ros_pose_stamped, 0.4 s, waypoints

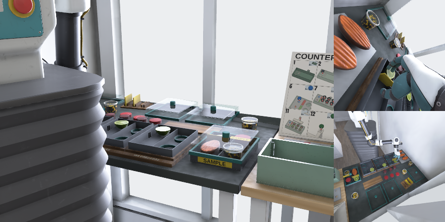R 387 -375 55, -28 -16 -95, 38 -92 4, 56, tips 15 11 124, 23 82 125, 6 82 125, -10 41 64, -21 39 59. Base. Camera -776 232 439, 71 -64 -28, -67 -74 -2
pose: {position: {x: 0.3868, y: -0.3747, z: 0.0551}, orientation: {x: 0.969, y: 0.187, z: -0.155, w: 0.053}}
gripper: {position: 0.0561}
thumb: {thumb_x: 0.0146, thumb_y: 0.0112, thumb_z: 0.1239}
index: {index_x: 0.0235, index_y: 0.0824, index_z: 0.1251}
middle: {middle_x: 0.0064, middle_y: 0.0822, middle_z: 0.1250}
ring: {ring_x: -0.0098, ring_y: 0.0407, ring_z: 0.0645}
little: {little_x: -0.0212, little_y: 0.0388, little_z: 0.0585}
base: {forward: 0.0000, left: 0.0000, turn_left: 0.000}

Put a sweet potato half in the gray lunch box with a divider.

pose: {position: {x: 0.3901, y: -0.3741, z: 0.0668}, orientation: {x: 0.971, y: 0.187, z: -0.142, w: 0.049}}
gripper: {position: 0.0565}
thumb: {thumb_x: 0.0147, thumb_y: 0.0113, thumb_z: 0.1239}
index: {index_x: 0.0235, index_y: 0.0824, index_z: 0.1252}
middle: {middle_x: 0.0064, middle_y: 0.0824, middle_z: 0.1250}
ring: {ring_x: -0.0098, ring_y: 0.0407, ring_z: 0.0652}
little: {little_x: -0.0214, little_y: 0.0388, little_z: 0.0595}
base: {forward: 0.0000, left: -0.0001, turn_left: 0.000}
